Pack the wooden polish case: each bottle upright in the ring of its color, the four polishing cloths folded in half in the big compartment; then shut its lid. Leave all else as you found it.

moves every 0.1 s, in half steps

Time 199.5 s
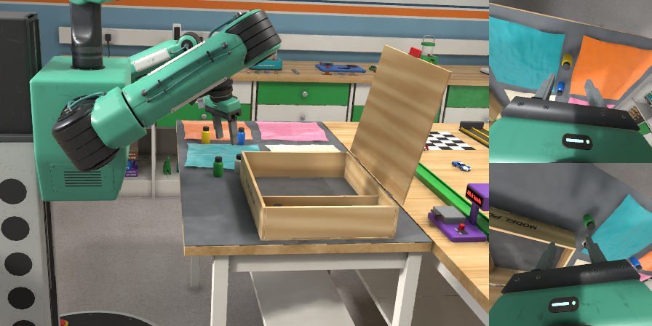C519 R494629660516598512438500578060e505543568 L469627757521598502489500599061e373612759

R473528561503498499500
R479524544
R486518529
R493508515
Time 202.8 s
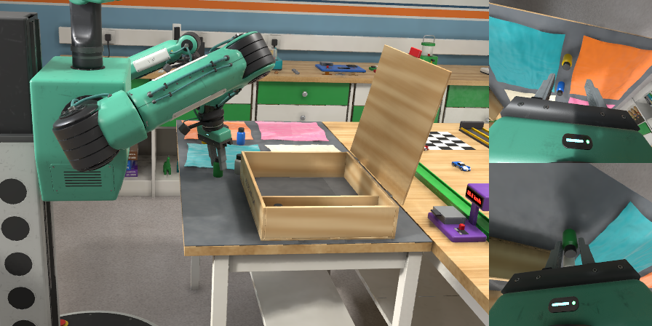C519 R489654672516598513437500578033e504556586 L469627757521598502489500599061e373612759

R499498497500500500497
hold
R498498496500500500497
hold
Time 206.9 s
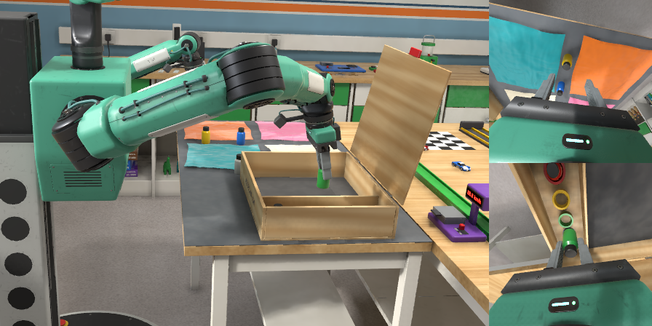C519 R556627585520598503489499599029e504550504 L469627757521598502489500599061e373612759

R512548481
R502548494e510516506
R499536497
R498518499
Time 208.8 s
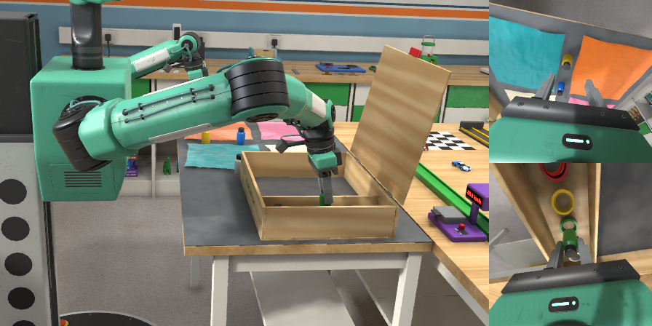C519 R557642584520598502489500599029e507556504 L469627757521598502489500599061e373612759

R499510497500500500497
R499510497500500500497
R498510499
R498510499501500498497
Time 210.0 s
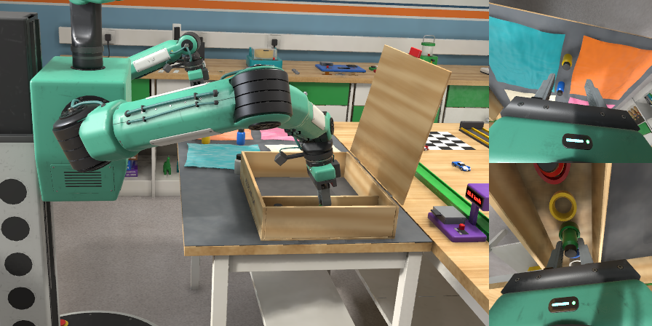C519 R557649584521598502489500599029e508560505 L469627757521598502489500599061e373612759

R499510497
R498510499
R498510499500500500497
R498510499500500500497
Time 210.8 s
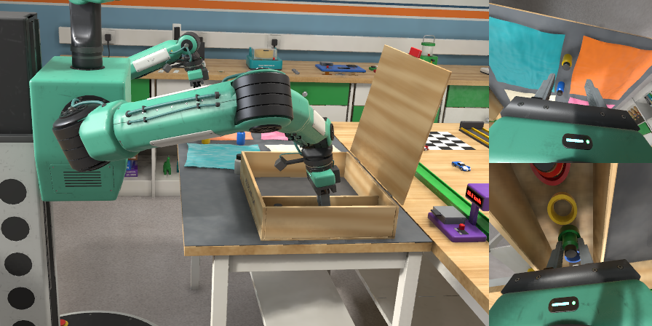C519 R557652584520598503489500599029e509562505 L469627757521598502489501599061e373612759

R499498497
hold
hold
hold
R499498497500500500513
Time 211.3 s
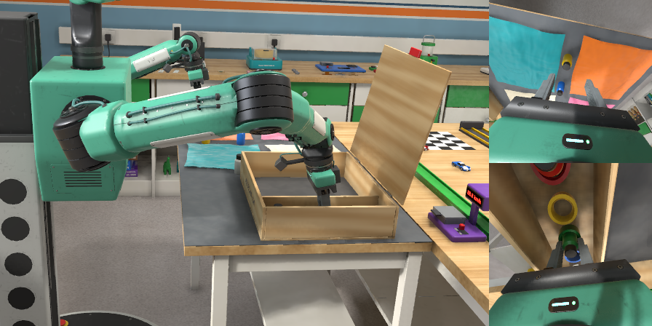C519 R557652584520598503489499599029e509562505 L469627757521598502489500599061e373612759

hold
hold
hold
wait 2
R498486499
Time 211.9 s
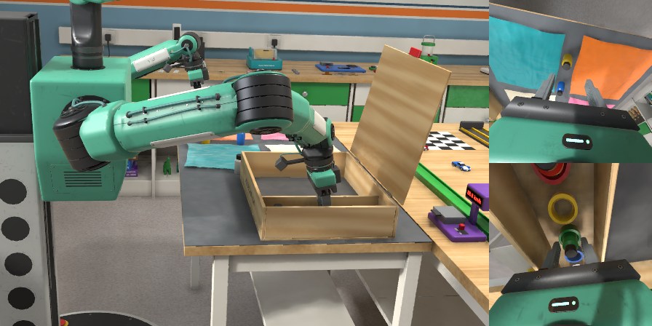C519 R557652584520598503489500599042e509562505 L469627757521598502489500599061e373612759

R498470499
R498450499
R497438498
R496422500
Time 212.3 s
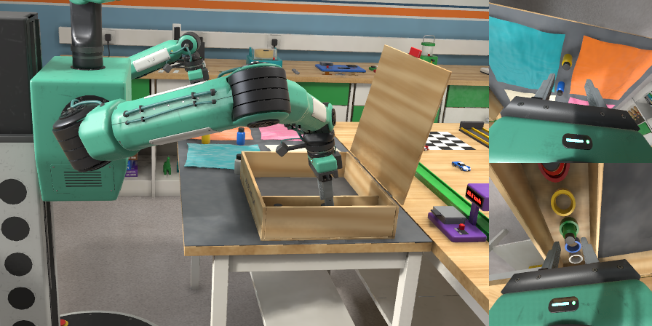C519 R557641584520598503489499599042e507559503 L469627757521598502489500599061e373612759

R494416506500498500500e483462501
R485430524499490497500
R473454542498480499503
R464476560500472500500
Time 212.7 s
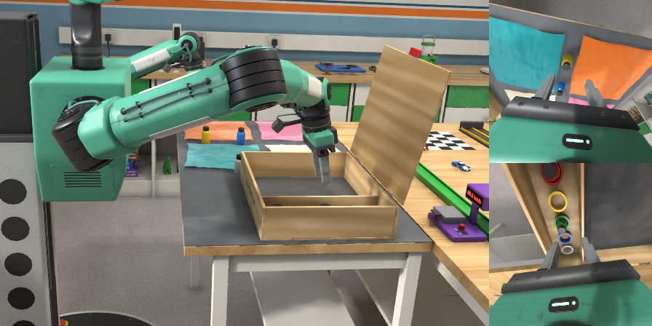C519 R553629591520598504479500598045e505552505 L469627757521598502489500599061e373613759

R461488570500468500500
R456496574500466500500e516496546
R456498574500466500500e516496550
R455496576500466500500e516498550
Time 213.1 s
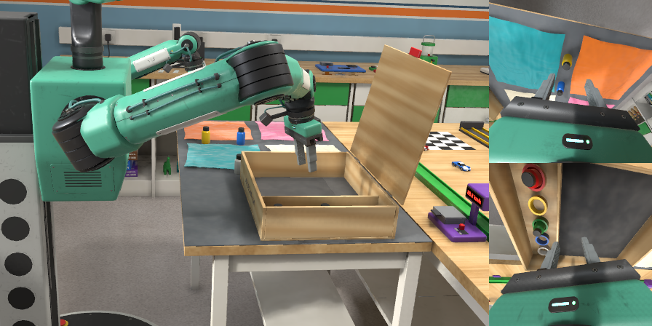C519 R545628607519598509456500590045e508551514 L469627757521598502489500599061e373612759

R455496576502466501503e515502552
R455496576503466499500
R456496574501466498500
R455496576500466500500
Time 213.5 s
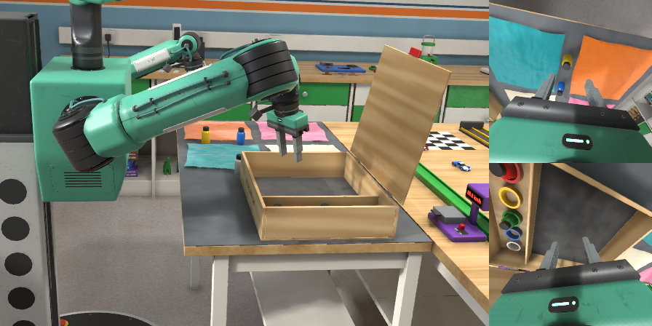C519 R536627623516598513435500576048e511551525 L469627757521598502489500599061e373613759

R455496576500466500503
R456496574500466500500e511506561
R456496574501466498500e507504564
R455496576503466499500e505508563
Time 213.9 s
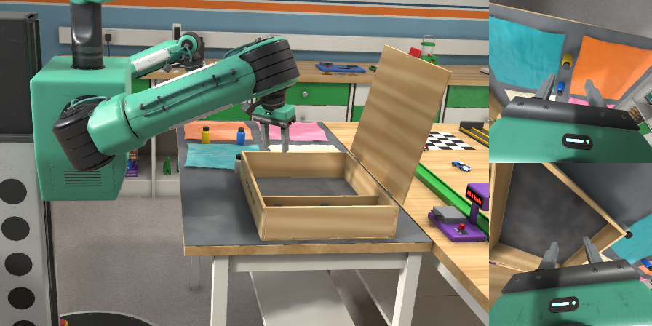C519 R527627640513598517418500558051e513552538 L469627757521598502489500599061e373612759

R454498573502466501500
R454496573500464500500
R456496574500466500504
R455496576501466498500
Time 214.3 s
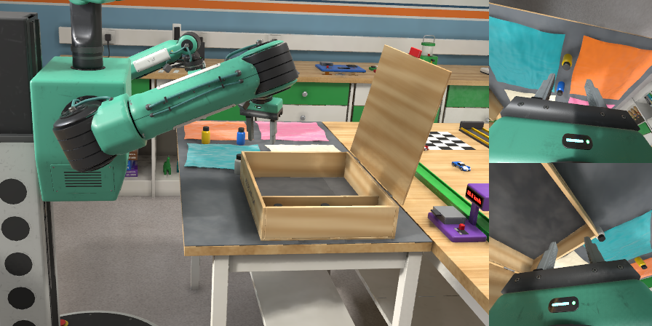C519 R518626656507598519406500535055e514555552 L469627757521598502489500599061e373612759

R453500574501470498500e495514572
R454510573500476500500e491514575
R457520572502484501500
R461526565
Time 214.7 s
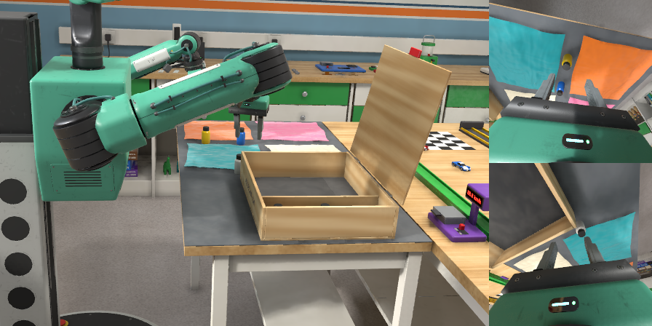C519 R509630672504598520402500520055e512559567 L469627757521598502489500599061e373612759

R469526554
R475520539501498498500
R481516526
R490508512
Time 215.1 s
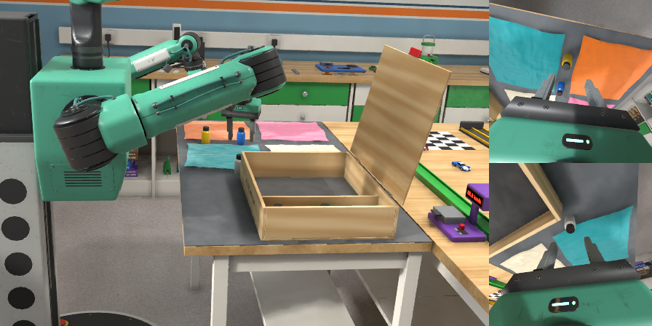C519 R504634680504598521402500519055e510562577 L469627757521598502489500599061e373612759

hold
hold
R498506499
R498516499
R497526498
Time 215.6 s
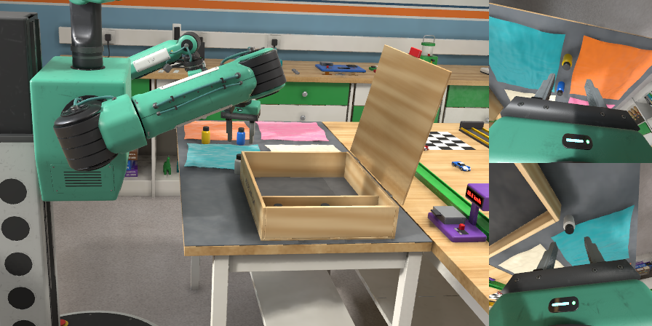C519 R504636680504598521402500519055e510563578 L469627757521598502489500599061e373612759

R497536498500500500497
R496546500
R496554500e502526515
R498550499e501524513
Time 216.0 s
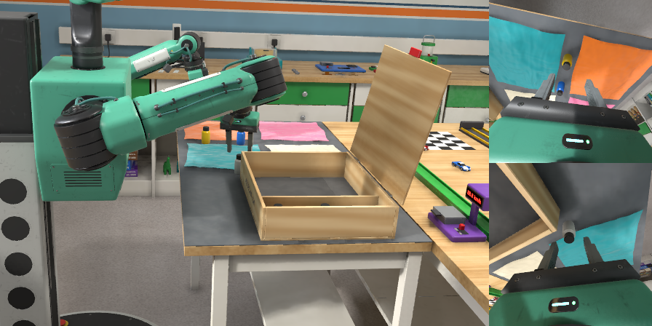C519 R504646680504598521402500519052e511568579 L469627757521598502489500599061e373612759

R498542499e502522508
R499530497e502520508
R499520497500500500497e500512507
R498510499500500500497
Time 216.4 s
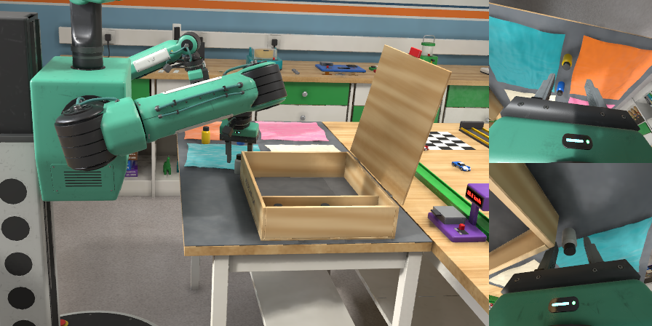C519 R504653680504598521402500519049e512571581 L469627757521598502489500599061e373612759

hold
hold
R498498496500500500497
R498498496500500500497
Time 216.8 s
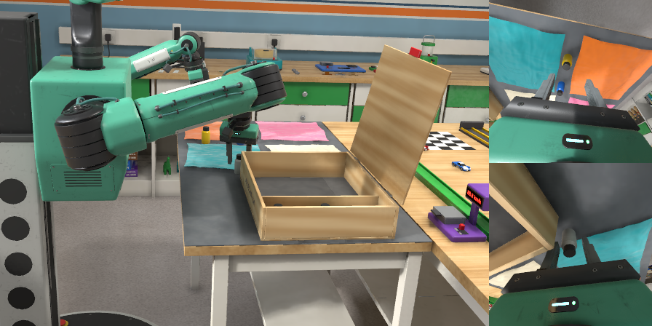C519 R504654680504598520402500519046e512571581 L469627757521598502489500599061e373612759

R499498497500500500497
hold
R498498499500500500497
hold
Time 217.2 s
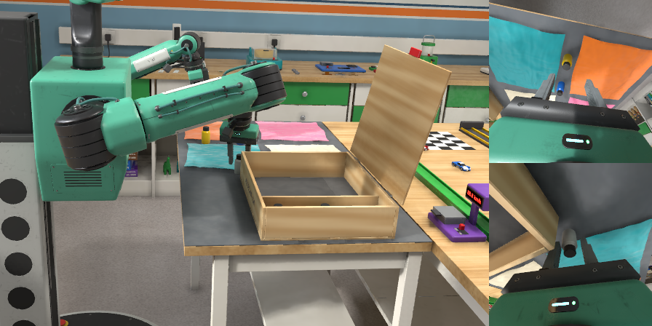C519 R504654680504598520402500519040e512571581 L469627757521598502489500599061e373612759

R498498499500500500497
hold
R499498497500500500497
hold
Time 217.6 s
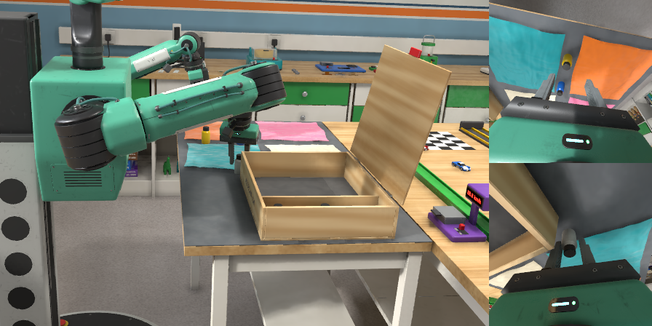C519 R504654680504598520402500519034e511571581 L469627757521598502489500599061e373612759

R497498498500500500497
R497498498
R498498499500500500497
hold
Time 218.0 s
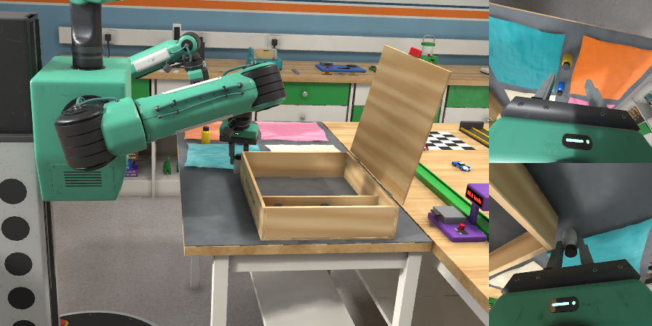C519 R504654680504598520402500519030e511571581 L469627757521598502489500599061e373612759

R499498497502500501497
hold
R499498497501500498497
R498498499501500498497
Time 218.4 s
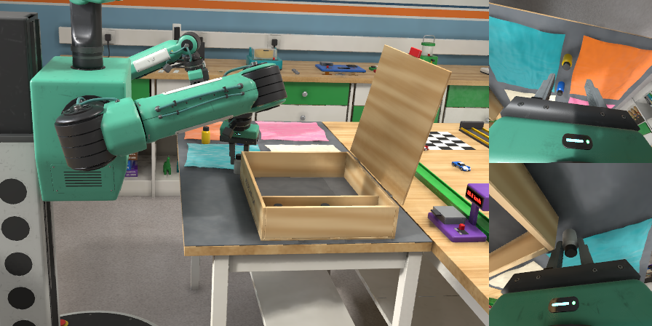C519 R504654680504598521402500519029e512571581 L469627757521598502489500599061e373612759

R498498499500500500497
R498498499500500500497
R498498499500500500497
R498496499500500500497
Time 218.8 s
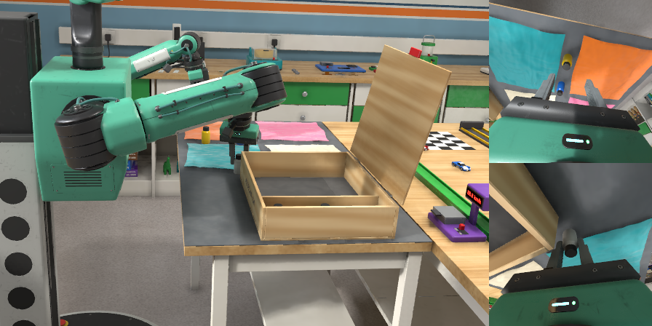C519 R504654680504598521402500519029e512571581 L469627757521598502489500599061e373612759

R498484496500500500497
R498466496500500500497
R499446497500500500497
R499432497500500500497
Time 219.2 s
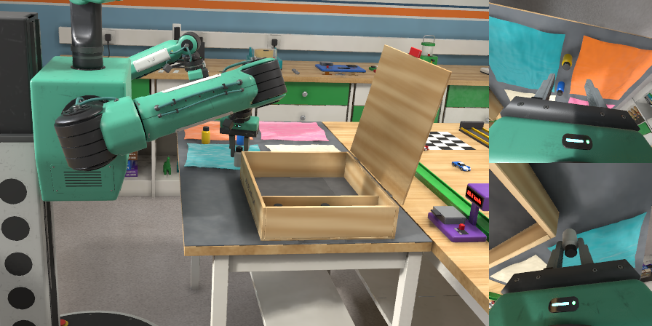C519 R504646680503598520402499519029e511568580 L469627757521598502489500599061e373612759

R499414497500500500497
R500402496500502500497
R509408486500506500497
R519426474500512500497e493458477
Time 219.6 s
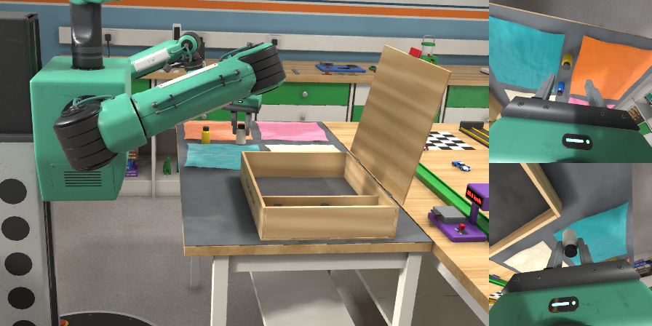C519 R505627679504598520402500522029e510560576 L469627757521598502489501599061e373612759

R537456457500522500497
R551480442500530500497
R559494433500534500497
R561498430500536500497
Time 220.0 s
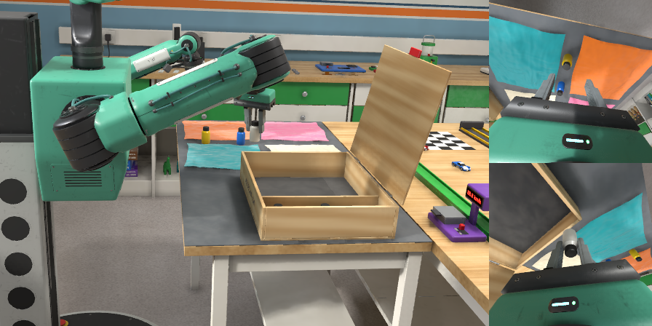C519 R516623667508598519410499543029e511555566 L469627757521598502489500599061e373612759

R561498430500538500497
R562498428500538500497e504486448
R559498429498536499497
R560498427498536499497
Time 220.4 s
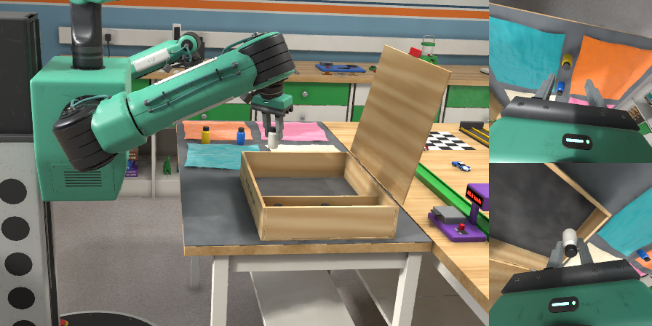C519 R529623652513598516424500565029e512552554 L469627757521598502489500599061e373612759

R562498428500536500497
R562498428500536500497
R561498430500536500497
R559498429500538500497e497492460
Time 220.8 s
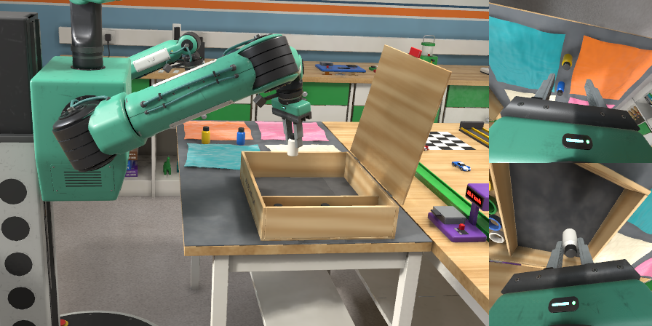C519 R542624637517598512444500583029e513551543 L469627757521598502489500599061e373612759

R559496429500538500497
R559496429498536499497
R560500427498536499497
R562498428500536500497
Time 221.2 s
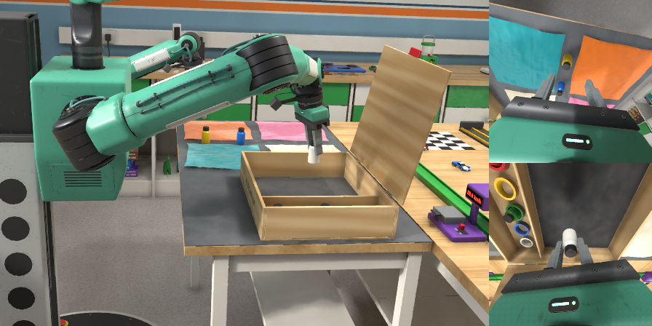C519 R555623622519598506469500595029e512550534 L469627757521598502489501599061e373612759

R560498427500534500497
R560498427500532500497e498504473
R563498426500522500497e498504473
R567496424499514497497
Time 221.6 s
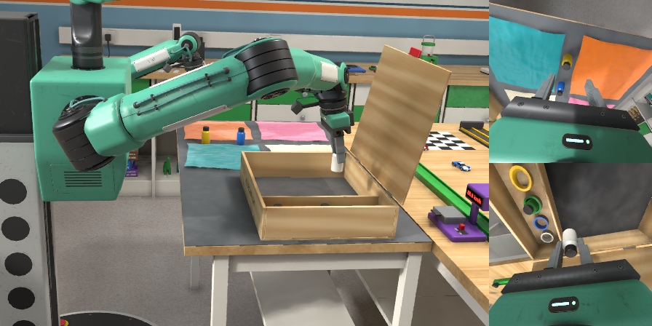C519 R568623607520598502488500599029e511551527 L469627757521598502489501599061e373612759

R567498420499506497497
R567502420500502500497
R560510427500500500497
R550522439500500500497
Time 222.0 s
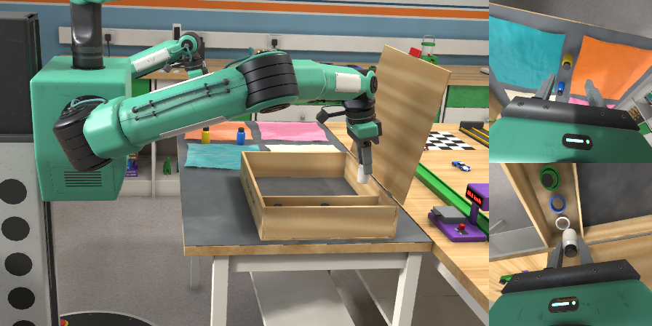C519 R582625591520598502490500599029e512556519 L469627757521598502489500599061e373612759

R532540461500500500497
R514550481501500498497
R503548495499500497497e507518504
R499536497498500499497
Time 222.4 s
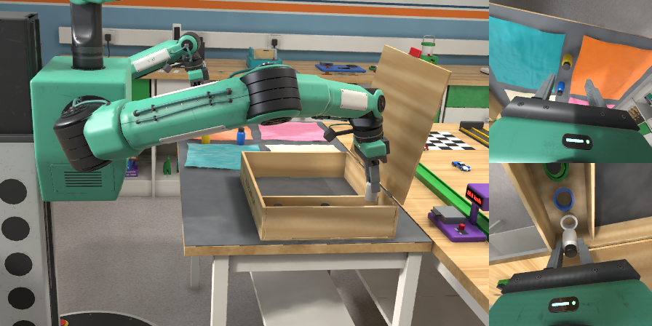C519 R585635587521598502490500599029e513561517 L469627757521598502489500599061e373612759

R498520499500500500497
R499506497500500500497
R498498496500500500497
R497496498500500500497
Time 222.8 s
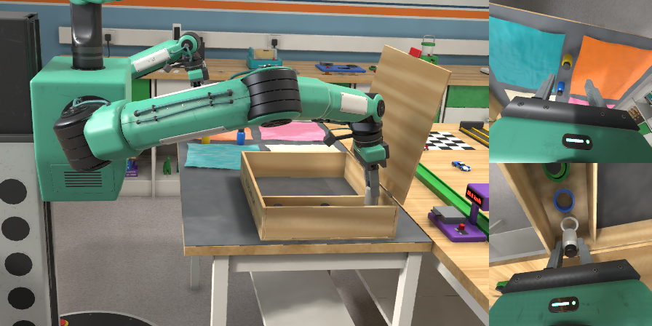C519 R585637587520598502490501599029e514562518 L469627757521598502489500599061e373612759

R498496499500500500497
R498498499500500500497
R498502499501500498497
R498506499501500498497
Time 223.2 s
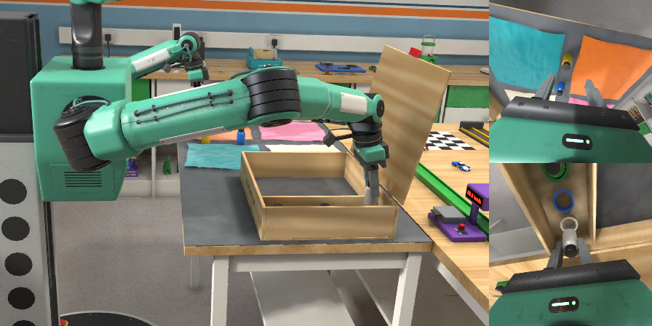C519 R585637587521598502490500599029e514562518 L469627757521598502489500599061e373612759

R499508497500500500497
R501510498500500500497
R501510498500500500497
R498510499500500500497
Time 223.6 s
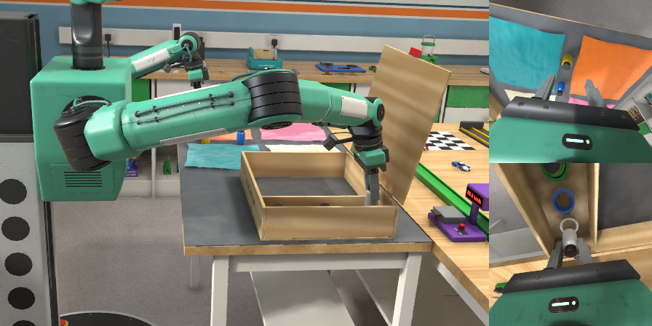C519 R586640587521598502490501599029e514563518 L469627757521598502489500599061e373612759

R498510499500500500497
R498510499500500500497
R501510498500500500497
R501510498502500501497
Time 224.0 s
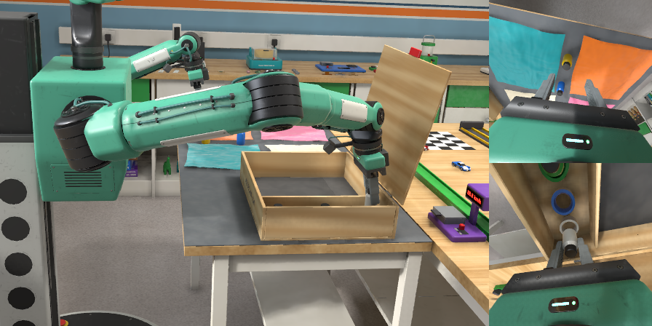C519 R586642587520598501490501599029e515565519 L469627757521598502489500599061e373612759

R499510497500500500497
R497508498501500498497
R497508498501500498497
R499510497500500500497
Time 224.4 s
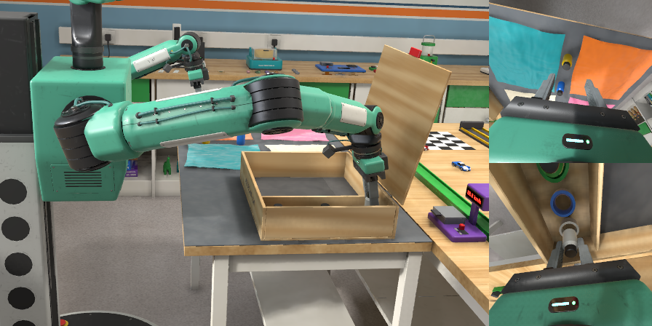C519 R586644587521598502490500599029e515566518 L469627757521598502489500599061e373612759

R499512497500500500497
R498510499500500500497
R498510499500500500497
R498510499500500500497
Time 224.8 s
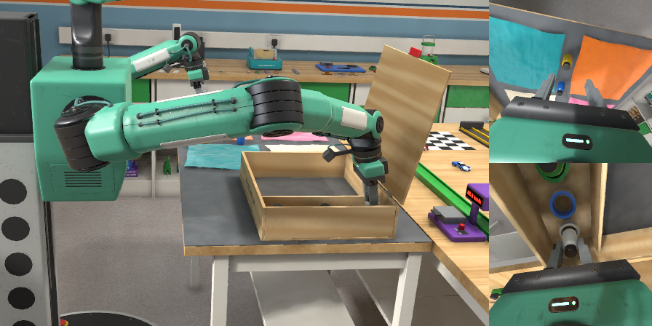C519 R586647587521598502490501599029e516567519 L469627757521598502489500599061e373612759

R498510499500500500497
R498510499500500500497
R498510499500500500497
R498496499
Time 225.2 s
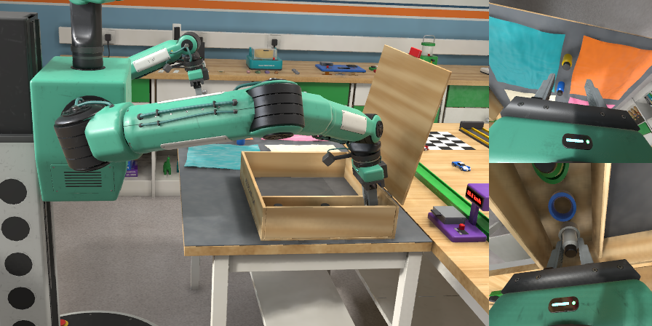C519 R586650588520598501490501599029e516569519 L469627757521598502489500599061e373612759

hold
hold
hold
R499500497501500498497
R499498497500500500497
